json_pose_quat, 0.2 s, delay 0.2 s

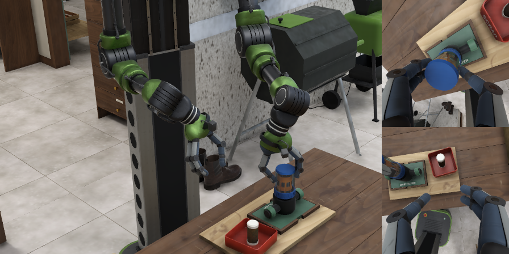R 506 -119 1006, 44 12 -89, 25 -97 0, 58, tips 0 -38 146, 12 36 147, -12 37 147. L 565 86 947, 9 23 -97, -34 -91 -24, 49, tips 0 32 144, 12 -33 146, -12 -34 147. Base. Camera 1780 -792 1844, -81 39 -44, 45 89 -4
{"right": {"position": [0.506, -0.119, 1.006], "rotation": [0.031, -0.965, -0.122, -0.231], "gripper": 0.058, "thumb": [0.000, -0.038, 0.146], "index": [0.012, 0.036, 0.147], "middle": [-0.012, 0.037, 0.147]}, "left": {"position": [0.565, 0.086, 0.947], "rotation": [0.119, -0.977, 0.175, -0.024], "gripper": 0.049, "thumb": [0.000, 0.032, 0.144], "index": [0.012, -0.033, 0.146], "middle": [-0.012, -0.034, 0.147]}, "base": [0.000, 0.000, 0.000]}

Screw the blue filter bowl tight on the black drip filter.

{"right": {"index": [0.012, 0.037, 0.147]}, "left": {"position": [0.560, 0.088, 0.947], "rotation": [0.094, -0.759, 0.640, -0.078], "gripper": 0.035, "thumb": [0.000, -0.001, 0.132], "index": [0.012, -0.006, 0.138], "middle": [-0.012, -0.005, 0.138]}, "base": [0.000, 0.000, 0.001]}
